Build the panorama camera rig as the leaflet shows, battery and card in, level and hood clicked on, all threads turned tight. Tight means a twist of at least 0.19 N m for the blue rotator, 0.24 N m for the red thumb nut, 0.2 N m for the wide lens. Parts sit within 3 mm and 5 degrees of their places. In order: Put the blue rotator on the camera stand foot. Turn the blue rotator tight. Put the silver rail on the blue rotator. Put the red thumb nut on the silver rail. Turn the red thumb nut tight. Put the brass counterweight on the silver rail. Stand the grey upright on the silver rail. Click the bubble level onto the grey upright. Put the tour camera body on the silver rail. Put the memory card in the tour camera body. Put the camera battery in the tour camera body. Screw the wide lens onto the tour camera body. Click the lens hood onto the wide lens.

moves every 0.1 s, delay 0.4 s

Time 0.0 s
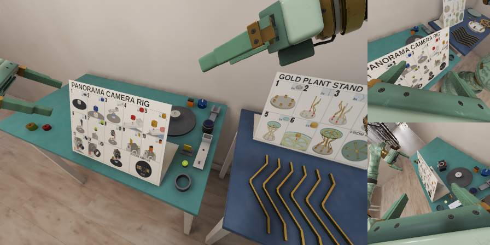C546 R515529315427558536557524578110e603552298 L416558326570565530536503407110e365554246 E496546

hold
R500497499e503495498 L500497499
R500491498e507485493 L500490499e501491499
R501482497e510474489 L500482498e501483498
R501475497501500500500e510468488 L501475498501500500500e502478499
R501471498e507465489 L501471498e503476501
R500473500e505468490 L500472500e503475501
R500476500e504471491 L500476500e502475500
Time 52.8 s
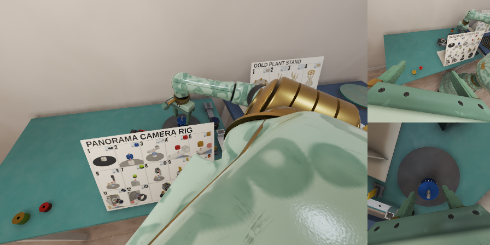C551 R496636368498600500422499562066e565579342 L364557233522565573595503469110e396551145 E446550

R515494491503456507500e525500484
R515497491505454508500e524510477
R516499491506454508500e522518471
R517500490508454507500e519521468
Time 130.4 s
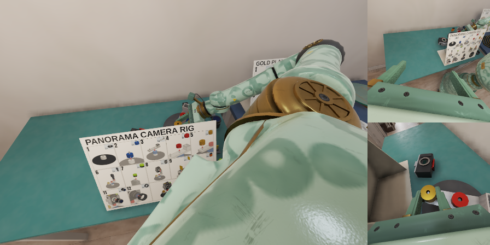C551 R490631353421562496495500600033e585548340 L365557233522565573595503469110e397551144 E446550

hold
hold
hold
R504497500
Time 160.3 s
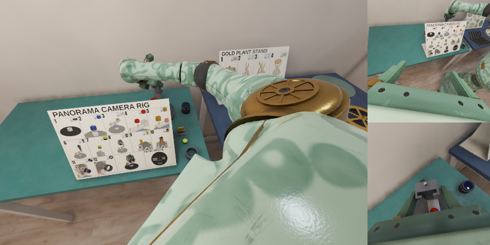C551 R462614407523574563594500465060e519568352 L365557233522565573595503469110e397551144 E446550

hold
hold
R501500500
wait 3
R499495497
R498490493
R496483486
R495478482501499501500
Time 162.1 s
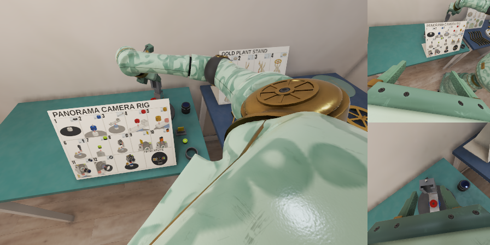C551 R463599400506574567597512479055e532564355 L365557233522565573595503469110e397551144 E446550

R526483501501482510500
R531484497501481508500
R536489490501480506500
R538496483500480503500
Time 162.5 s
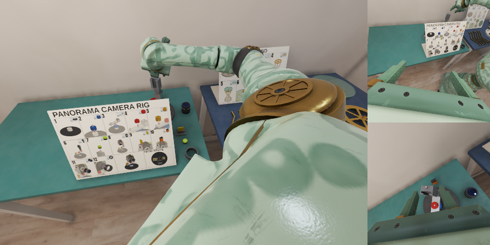C551 R470592402478570568596530501049e554556355 L365557233522565573595503469110e397551144 E446550

R537509474500483500500
R534520468500486498500
R527530464500489496500
R521535462500492495500e512493489
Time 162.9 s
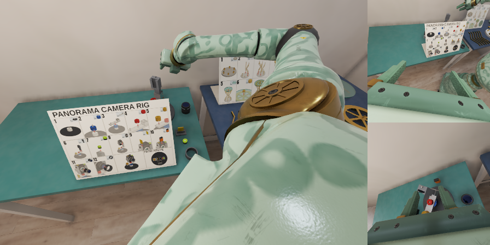C551 R483588398454566560589537527049e577538346 L365557233522565573595503469110e397551144 E446550

R516539461501495494500e506506496
R512540461502496493500
R509542462503497493500
R508542462503497493500
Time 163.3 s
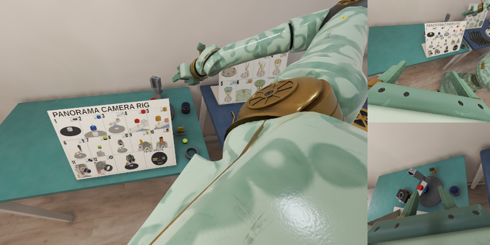C551 R495599384449568553585532542049e586529338 L365557233522565573595503469110e397551144 E446550

R506542462503497493500
R505542463504497493500
R504542463505496493500
R504542463505496493500
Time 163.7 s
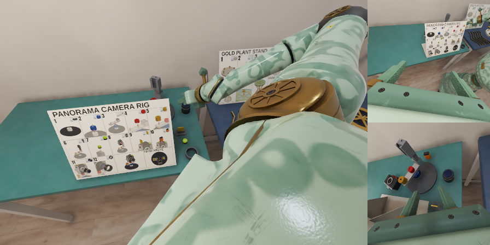C551 R499616368453570553586522547049e584535341 L365557232522565573595503469110e397551144 E446550

R504539466505496492500
R503535470504496493500
R503526478503497495500
R502516485502498497500
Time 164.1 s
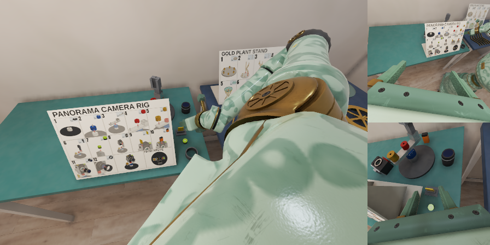C551 R501634353457571556585510552049e575549347 L365557232522565573595503469110e397551144 E446550

R501508493
R500502498500500499500
hold
hold
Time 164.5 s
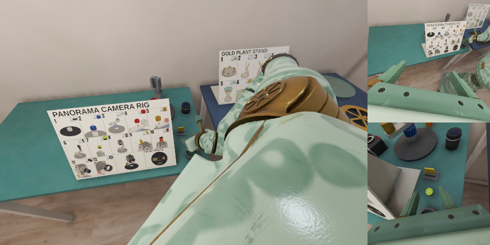C551 R502646343460571557583501556049e569562348 L365556232522565573595503469110e397551144 E446550

hold
hold
hold
R499503501
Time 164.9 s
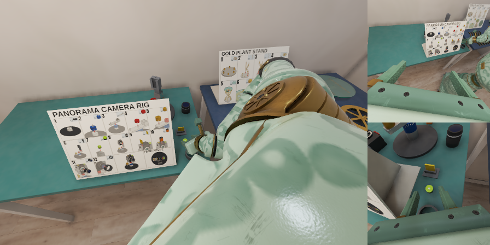C551 R502646343461572557583500556049e568563348 L365557232522565573595503469110e397551144 E446550

R497506504
R495510507
R495513509
R495514508
R495512507
R497508505
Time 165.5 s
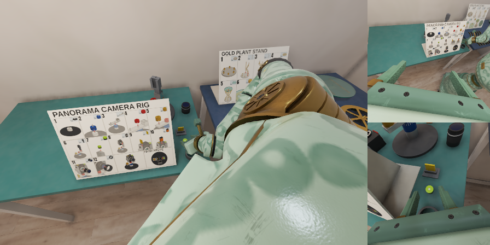C551 R501649345461572558583500556049e567564348 L365557232522565573595503469110e397551144 E446550

R498505503
R500503501
hold
hold
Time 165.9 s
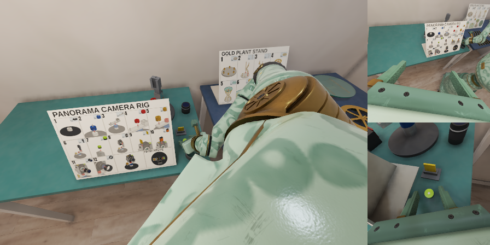C551 R499654348461572558583500556049e565567348 L365557232522565573595503469110e397551144 E446550

R500499500500500500460
R500499500500500500460
R500499500500500500465
hold
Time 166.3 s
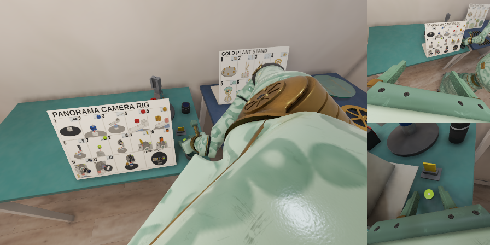C551 R499655348461572557583500556049e565567348 L365557232522565573595503469110e397551144 E446550

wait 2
R500496500
R501490502
R503481507500501500500
R505473512
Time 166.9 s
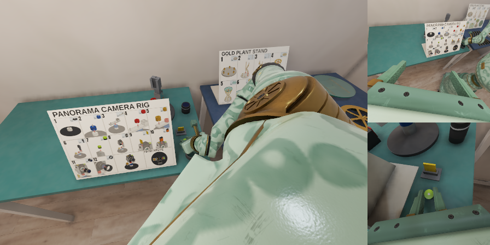C551 R499654348461572557583500556022e565567348 L365557232522565573595503469110e397551144 E446550

R507465519501502500500
R509461526502502501500
R510458530502503501500
R509458532502504501500
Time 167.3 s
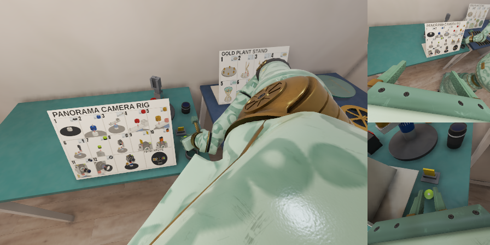C551 R500647351461572558583500556022e568561348 L365557232522565573595503469110e397551144 E446550

R507458533503505501500
R505458534504505501500
R503458535504506501500
R500459535504507501500e510487491
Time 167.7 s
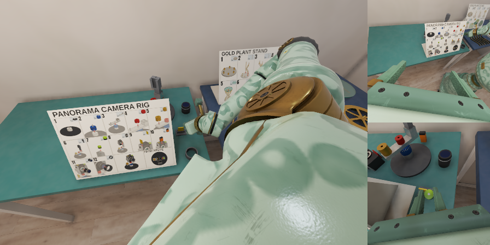C551 R503630362463570561585500552022e577546346 L365556233522565573595503469110e397551144 E446550

R494461536505508501500e505497496
R489463537506508501500
R481468535505508502500
R473473533504508502500
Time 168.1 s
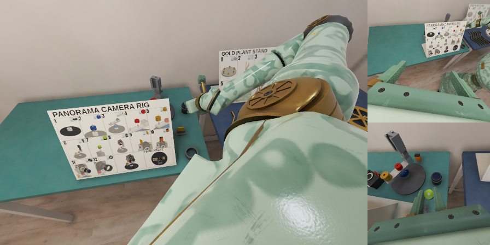C551 R505613376468567567590499545022e583536342 L365557233522565573595503469110e397551144 E446550

R465480530502506501500
R459487527500503500500
R454494522498499500500
R452499518495496499500
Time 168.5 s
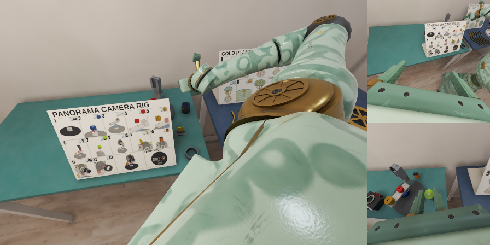C551 R497599391474561575594498534022e579540345 L365556232522565573595503469110e397551144 E446550

R454502514493494498500
R458504510492494498500e465510511
R469504506494495499500
R480502504496496499500
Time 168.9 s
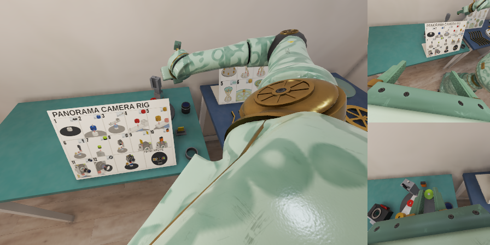C551 R479596401475564572594499534022e564549352 L365556232522565573595503469110e397551144 E446550

R491501502498497500500
R497500500
hold
hold
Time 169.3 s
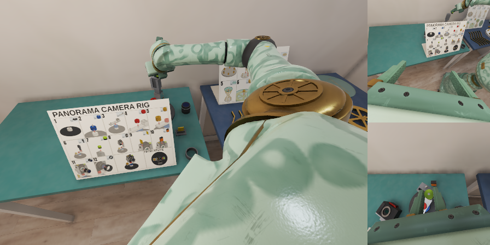C551 R465597404472571564591500540022e552553356 L365557232522565573595503469110e397551144 E446550

hold
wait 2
R497500509
R494501517
R494501516
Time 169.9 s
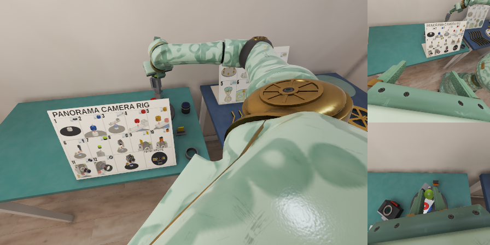C551 R464597404471572563591500542022e552553356 L365557232522565573595503469110e397551144 E446550

R497501510500500501500
R499501504
R500504501
R500505499
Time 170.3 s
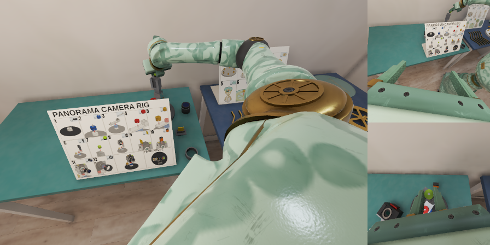C551 R462598409471572563591500542022e549554356 L365557232522565573595503469110e397551144 E446550

R500506499
R500506499
R501506499
hold
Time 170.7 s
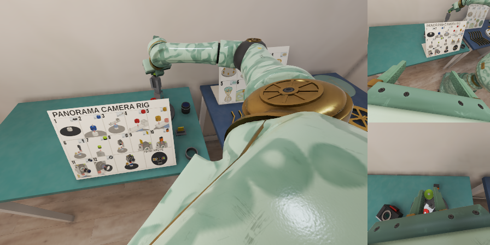C551 R462599410470572563591501542022e548554356 L365557232522565573595503469110e397551144 E446550

hold
hold
R500503500
R500504500
